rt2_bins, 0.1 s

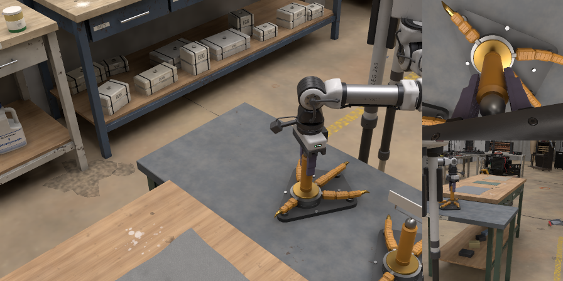R 752 -116 986, 0 0 -100, -68 -74 0, 32. Base. Camera 1787 335 1875, -66 -48 -58, -56 83 -6

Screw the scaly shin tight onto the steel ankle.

0 128 127 128 128 128 85 255 128 128 128
